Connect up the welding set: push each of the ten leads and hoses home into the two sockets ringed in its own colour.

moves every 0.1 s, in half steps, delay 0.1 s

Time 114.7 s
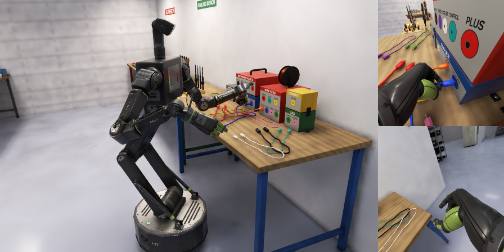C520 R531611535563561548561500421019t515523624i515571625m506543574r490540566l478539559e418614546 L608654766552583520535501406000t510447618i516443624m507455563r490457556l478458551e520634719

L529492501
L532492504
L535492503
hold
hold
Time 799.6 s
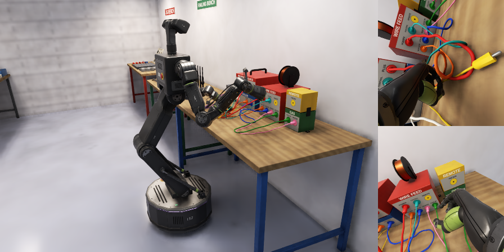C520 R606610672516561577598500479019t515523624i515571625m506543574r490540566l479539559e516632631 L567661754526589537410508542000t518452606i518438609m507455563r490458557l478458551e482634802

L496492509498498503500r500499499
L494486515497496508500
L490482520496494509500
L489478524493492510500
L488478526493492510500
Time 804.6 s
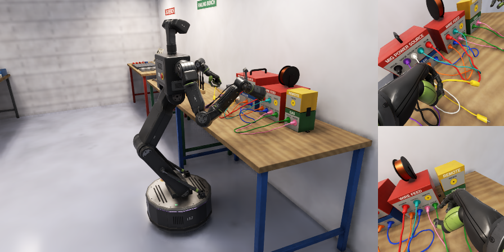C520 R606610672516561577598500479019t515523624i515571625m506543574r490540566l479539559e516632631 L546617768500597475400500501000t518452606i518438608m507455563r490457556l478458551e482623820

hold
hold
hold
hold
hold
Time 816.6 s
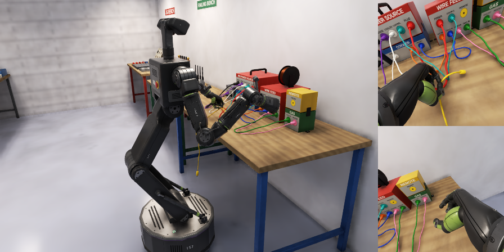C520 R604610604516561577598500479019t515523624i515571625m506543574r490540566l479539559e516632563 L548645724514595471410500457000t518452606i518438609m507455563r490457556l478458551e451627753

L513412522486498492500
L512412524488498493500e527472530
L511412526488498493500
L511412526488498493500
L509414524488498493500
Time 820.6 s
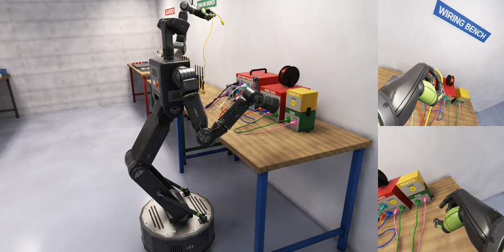C520 R604610604516561577598500479019t515523624i515571625m506543574r490540566l479539559e515632563 L545491768554547430421499438000t518452606i518438608m507455563r490457556l478458551e483542774

hold
hold
L495496496
hold
L495498496
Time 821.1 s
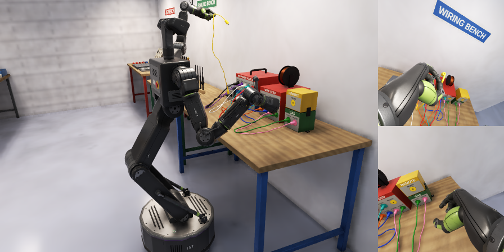C520 R604610604516561577598500479019t515523624i515571625m506543574r490540566l479539559e515632563 L545491768554547430421499438000t518452606i518438608m507455563r490457556l478458551e483542774

hold
hold
hold
hold
hold
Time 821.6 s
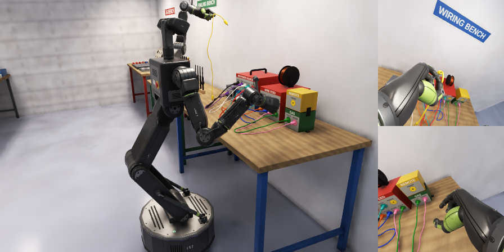C520 R604610604516561577598500479019t515523624i515571625m506543574r490540566l479539559e515632563 L545491768554547430421500438000t518452606i518438608m507455563r490457556l478458551e483542774

hold
hold
hold
hold
hold
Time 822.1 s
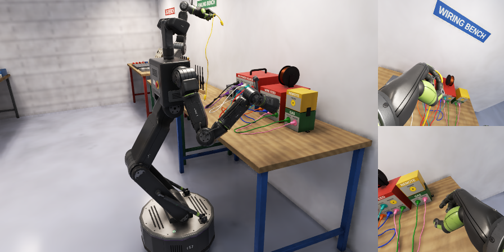C520 R604610604516561577598500479019t515523624i515571625m506543574r490540566l479539559e515632563 L545491768554547430421499438000t518452606i518438608m507455563r490457556l478458551e483542774

hold
hold
hold
hold
hold
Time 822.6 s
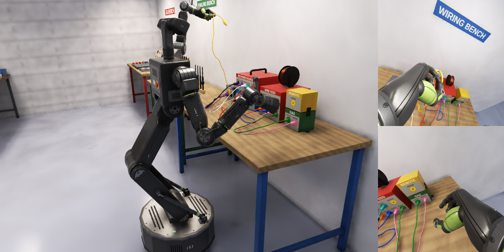C520 R604610604516561577598500479019t515523624i515571625m506543574r490540566l479539559e515632563 L545491768554547430421500438000t518452606i518438608m507455563r490457556l478458551e483542774

hold
hold
hold
hold
hold
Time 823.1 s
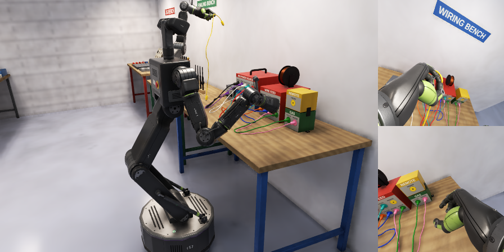C520 R604610604516561577598500479019t515523624i515571625m506543574r490540566l479539559e515632563 L545491768554547430421500438000t518452606i518438608m507455563r490457556l478458551e483542774

hold
hold
hold
hold
hold
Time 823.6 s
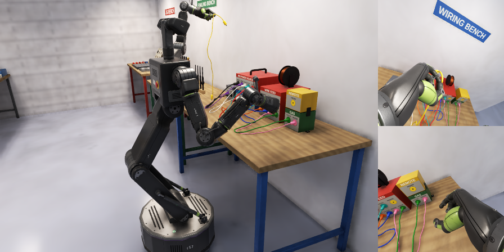C520 R604610604516561577598500479019t515523624i515571625m506543574r490540566l479539559e515632563 L545491768554547430421500438000t518452606i518438608m507455563r490457556l478458551e483542774

hold
hold
hold
hold
hold
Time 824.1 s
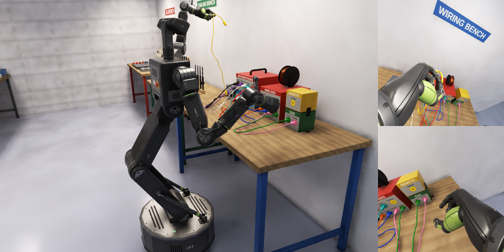C520 R604610604516561577598500479019t515523624i515571625m506543574r490540566l479539559e515632563 L545491768554547430421500438000t518452606i518438608m507455563r490457556l478458551e483542774

hold
hold
hold
hold
hold
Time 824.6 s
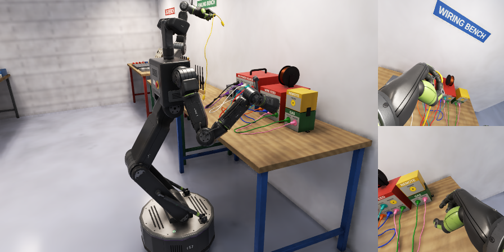C520 R604610604516561577598500479019t515523624i515571625m506543574r490540566l479539559e515632563 L545491768554547430421500438000t518452606i518438608m507455563r490457556l478458551e483542774

hold
hold
hold
hold
hold
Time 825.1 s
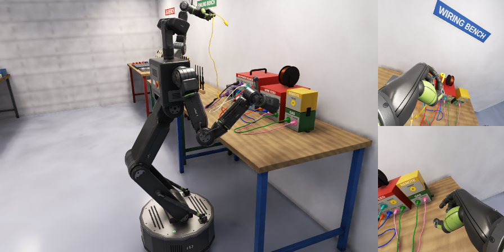C520 R604610604516561577598500479019t515523624i515571625m506543574r490540566l479539559e515632563 L545491768554547430421500438000t518452606i518438608m507455563r490457556l478458551e483542774

hold
hold
hold
hold
hold
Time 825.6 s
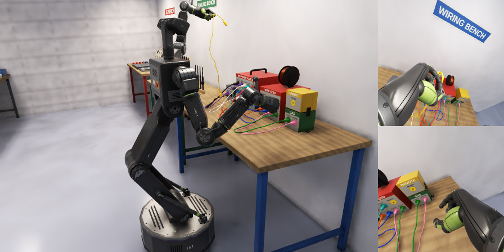C520 R604610604516561577598500479019t515523624i515571625m506543574r490540566l479539559e515632563 L545491768554547430421500438000t518452606i518438608m507455563r490457556l478458551e483542774

hold
hold
hold
hold
hold
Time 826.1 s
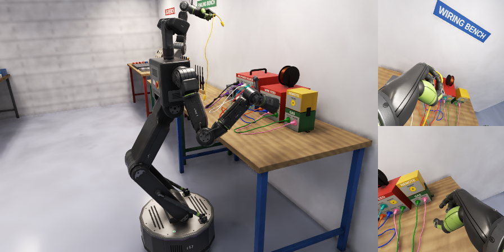C520 R604610604516561577598500479019t515523624i515571625m506543574r490540566l479539559e515632563 L545491768554547430421500438000t518452606i518438608m507455563r490457556l478458551e483542774

hold
hold
hold
hold
hold
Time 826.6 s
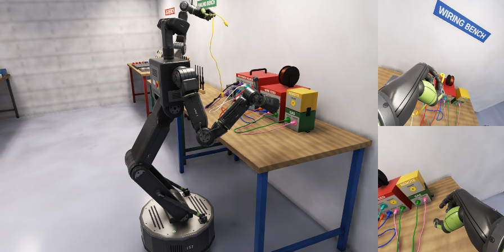C520 R604610604516561577598500479019t515523624i515571625m506543574r490540566l479539559e515632563 L545491768554547430421500438000t518452606i518438608m507455563r490457556l478458551e483542774

hold
hold
hold
hold
hold
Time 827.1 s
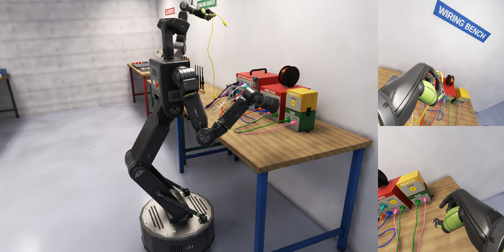C520 R604610604516561577598500479019t515523624i515571625m506543574r490540566l479539559e515632563 L545491768554547430421500438000t518452606i518438608m507455563r490457556l478458551e483542774

hold
hold
hold
hold
hold
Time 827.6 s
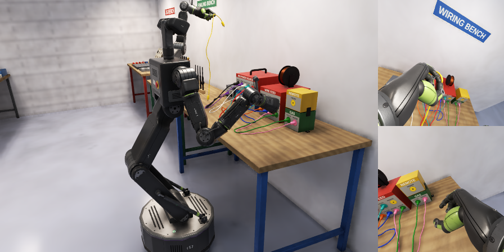C520 R604610604516561577598500479019t515523624i515571625m506543574r490540566l479539559e515632563 L545491768554547430421500438000t518452606i518438608m507455563r490457556l478458551e483542774

hold
hold
hold
hold
hold
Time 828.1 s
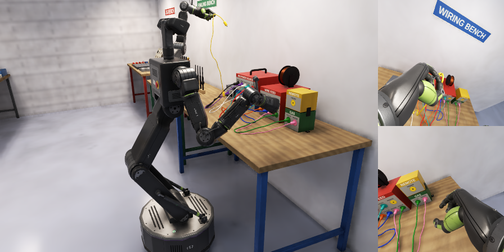C520 R604610604516561577598500479019t515523624i515571625m506543574r490540566l479539559e515632563 L545491768554547430421500438000t518452606i518438608m507455563r490457556l478458551e483542774

hold
hold
hold
hold
hold
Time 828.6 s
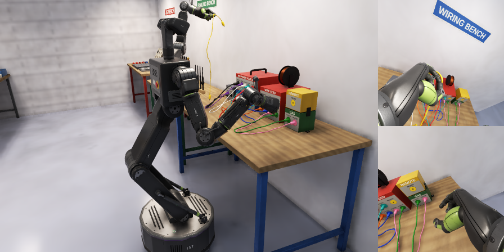C520 R604610604516561577598500479019t515523624i515571625m506543574r490540566l479539559e515632563 L545491768554547430421500438000t518452606i518438608m507455563r490457556l478458551e483542774

hold
hold
hold
hold
hold
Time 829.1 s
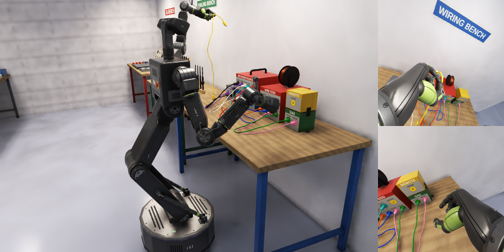C520 R604610604516561577598500479019t515523624i515571625m506543574r490540566l479539559e515632563 L545491768554547430421500438000t518452606i518438608m507455563r490457556l478458551e483542774

hold
hold
hold
hold
hold
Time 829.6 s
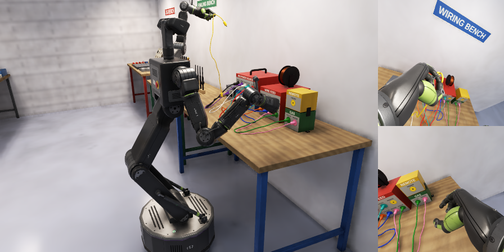C520 R604610604516561577598500479019t515523624i515571625m506543574r490540566l479539559e515632563 L545491768554547430421500438000t518452606i518438608m507455563r490457556l478458551e483542774

L496500495
L495504494
L493510490
L491518486502502501500
L490526480e482524514
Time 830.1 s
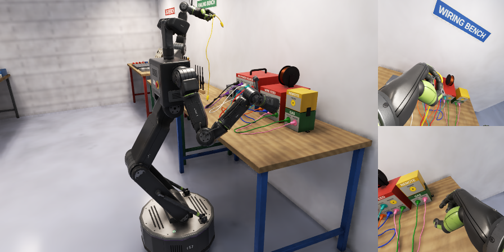C520 R604610604516561577598500479019t515523624i515571625m506543574r490540566l479539559e515632563 L544492766554547430421500438000t518452606i518438608m507455563r490457556l478458551e482544775

L489532477502504501500e470532517
L486540472
L482546467502506501500
L484552458504506501500
L488558452504506501500
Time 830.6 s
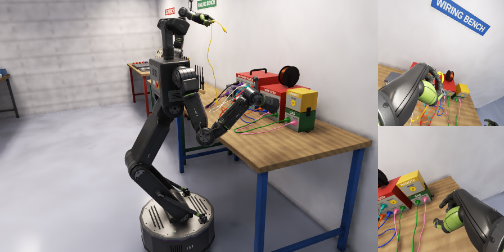C520 R604610604516561577598500479019t515523624i515571625m506543574r490540566l479539559e515633563 L541502760552548429419500441000t518452606i518438608m507455563r490457556l478458551e476553779

L496560445505508504500
L502560440506508505500
L508560436506508505500
L510558433506508505500
L513556432508508503500
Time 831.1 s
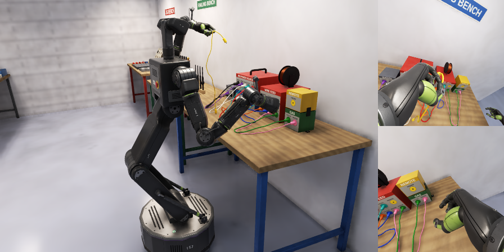C520 R604610604516561577598500479019t515523624i515571625m506543574r490540566l479539559e516632563 L541520745546553429416500446000t518452606i518438608m507455563r490457556l478458551e471564781

L516556432508508503500
L517554433506506505500
L517554433506506505500
L518552431508508503500
L518552431508508503500
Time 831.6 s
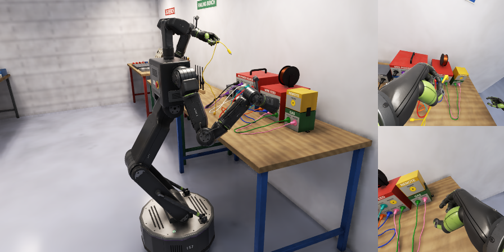C520 R604610604516561577598500479019t515523624i515571625m506543574r490540566l479539559e516632563 L545536727539559430413500451000t518452606i518438608m507455563r490457556l478458551e474570780

L520552433508506503500
L520554433509506504500
L520554433509508504500
L520554433508506503500
L522554434508506503500
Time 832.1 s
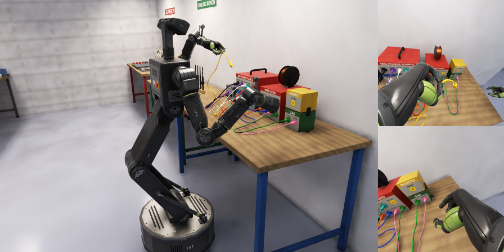C520 R604610604516561577598500479019t515523624i515571625m506543574r490540566l479539559e516632563 L551551709532566432409500458000t518452606i518438608m507455563r490457556l478458551e484574777

L520554435508506503500
L519556437508506503500
L519558437508504503500
L521558438508504503500
L521560438509504502500
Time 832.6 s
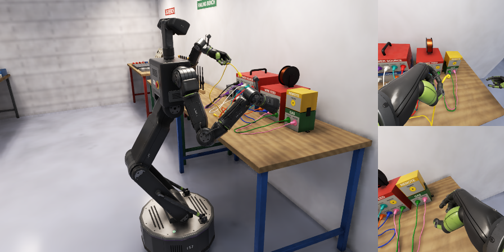C520 R604610604516561577598500479019t515523624i515571625m506543574r490540566l479539559e515633563 L557567691526572436407500463000t518452606i518438608m507455563r490457556l478458551e497579769

L520560440509504502500
L518560441508504503500
L520562443509502504500
L520564443510502503500e538520456
L520564445509502502500e531520458
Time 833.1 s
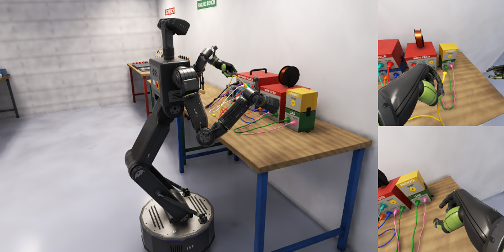C520 R605610604516561577598500479019t515523624i515571625m506543574r490540566l479539559e515633563 L563584675521578441406500466000t518452606i518438608m507455563r490457556l478458551e509586758

L519564447508502503500
L519564447508502503500
L521566448509500502500
L521566448509500502500
L518566449509502502500
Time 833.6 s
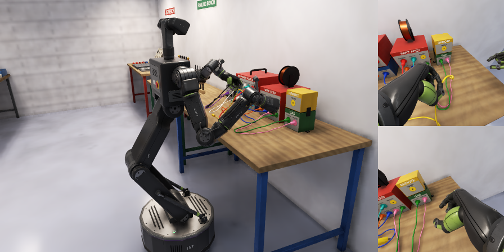C520 R605610604516561577598500479019t515523624i515571625m506543574r490540566l479539559e515632563 L570603660518583447405500468000t518452606i518438608m507455563r490457556l478458551e517592746

L520566450509502502500e518520451
L520568450509500502500e518520449
L520568450506500502500e515522446
L520568450506500502500e513522445
L520566450509500502500
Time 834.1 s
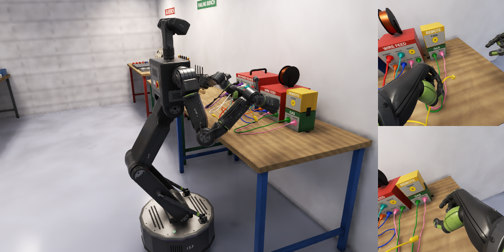C520 R605610604516561577598500479019t515523624i515571625m506543574r490540566l479539559e515633563 L576622645515587454405500469000t518452606i518438608m507455563r490457556l478458551e522599732

L518568451509500502500
L518568451509500502500
L519570454509500502500
L519570454506500502500e502514437
L518570456506498502500e500512436
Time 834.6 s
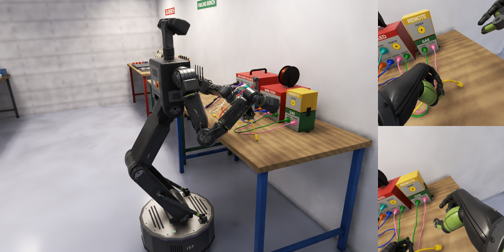C520 R605610604516561577598500479019t515523624i515571625m506543574r490540566l479539559e516633563 L582642632513591461405500469000t518452606i518438608m507455563r490457556l478458551e524605715

L516568462506496502500e493520435
L513564470506496502500e486524438
L508552476504498501500
L506540482503498500500
L504526488503498500500
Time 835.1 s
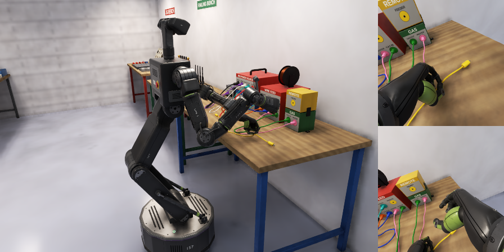C520 R605610604516561577598500479019t515523624i515571625m506543574r490540566l479539559e515632563 L586660622511594467406500467000t518452606i518438608m507455563r490457556l478458551e523609700

L502514494
L500504497
hold
hold
hold
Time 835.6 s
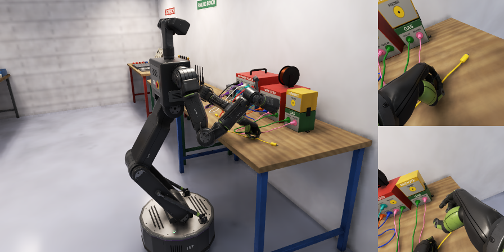C520 R605610604516561577598500479019t515523624i515571625m506543574r490540566l479539559e515632563 L587664620511594468406500466000t518452606i518438608m507455563r490457556l478458551e522610695

hold
L498498503
L499498504
hold
hold
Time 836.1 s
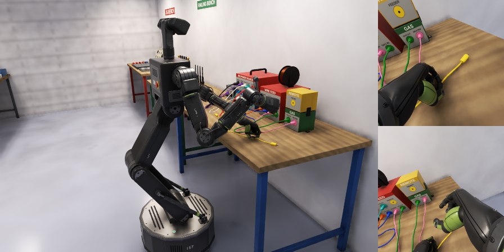C520 R605610604516561577598500479019t515523624i515571625m506543574r490540566l479539559e515632563 L587664620511594468406500466000t518452606i518438608m507455563r490457556l478458551e522610696

hold
Lt501493494i502510494m500500501r500500501
Lt500505499i501503497m500501505r500501504l500501501
Lt499518501i499495499m500500506r500502508l500501504
Lt499523502i499492500m500502508r500501506l501502505
Lt499519502i499491501m500500507
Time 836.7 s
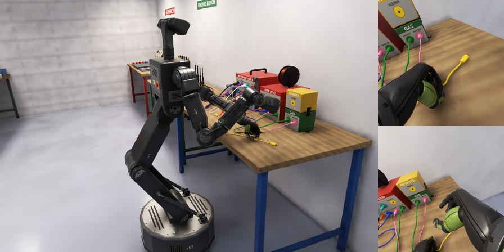C520 R605610604516561577598500479019t515523624i515571625m506543574r490540566l479539559e515632563 L587664620511594468406500466001t517462606i518437607m507456568r490459561l478459554e522610696

Lr500500502l500500502
Lt500503499r500500502l500500502
hold
L496488502r500500502l500500502
L496474505r500501501
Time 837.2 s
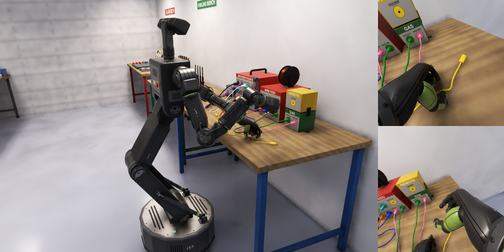C520 R605610604516561577598500479019t515523624i515571625m506543574r490540566l479539559e515632563 L587664620511594468406500466018t517476606i517430608m507456574r490459565l478460558e522610696

L493448512498498499500r500501501
L489418524498496499500e518476536
L485400541494492498500l501501501e520472554
L478396561491488496500e521460573
L474406565491486496500e520450577
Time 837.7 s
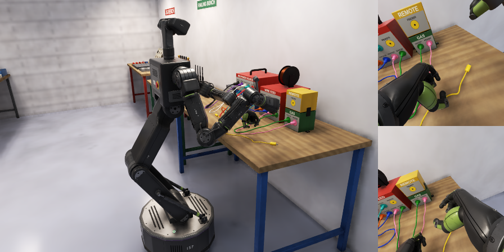C520 R605610604516561578598500479019t515523624i515571625m506543574r490540566l479539559e516633563 L585646627514593466407500462018t517476606i517430608m507456574r490460566l478461559e525606704

L476422559492488497500e517448565
L481444546494490498500e510460547
L487462528496494499500e507470530
L492480514497496500500e504482515
L495492506e502492504
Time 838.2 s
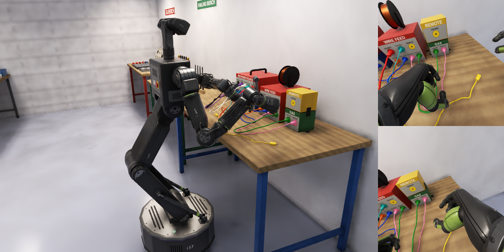C520 R604610604516561577598500479019t515523624i515571625m506543574r490540566l479539559e515633563 L581630639520590462411500454018t517476606i517430608m507456574r490460566l479461559e528595720

L498496503
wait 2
Lt500500501i499499502
Lt501506509i498492511
Lt501518517i498479517
Lt501529515i499472513
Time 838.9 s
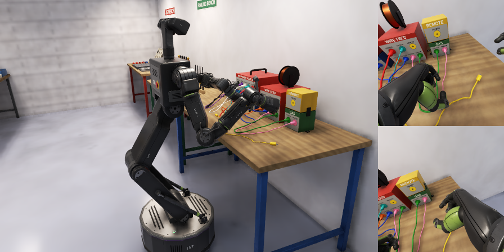C520 R605610604516561577598500479019t515523624i515571625m506543574r490540566l479539559e515632563 L581629639520590462411500453021t517477609i516428612m507456574r490460566l479461559e528594721

Lt498529507i500478505
Lt498518501i501486499
Lt497508499
hold
Lt499501500
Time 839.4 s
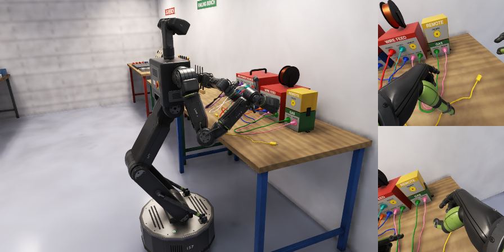C520 R605610604516561577598500479019t515523624i515571625m506543574r490540566l479539559e515632563 L581629639520590462411500453071t516511623i515395624m507456574r490460566l479461559e528594721

hold
hold
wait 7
L497498500e492522494
Le482548487
Le474562481
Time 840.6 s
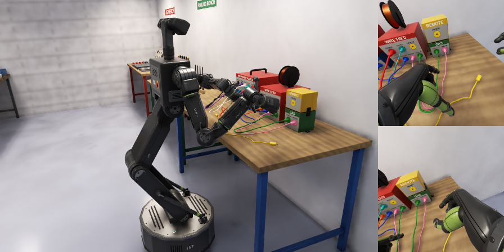C520 R605610604516561577598500479019t515523624i515571625m506543574r490540566l479539559e515632563 L581629639520590461411500454072t515512623i515395624m507456574r490460566l479461559e528596720

Le471562476
Le469560472
Le468556469
L497500500e473544473
Le486522485
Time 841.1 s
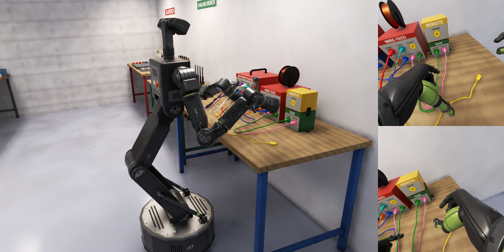C520 R604610604516561577598500479019t515523624i515571625m506543574r490540566l479539559e515632563 L581629639520590461411500454072t515512623i515395624m507456574r490460566l479461559e520612714

hold
hold
hold
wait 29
R499496492500506500500 L494496515498502499500t500491502i499512502e502492524
R501496481497516500500 L488492533497506498500t500486502i499517502e501486553
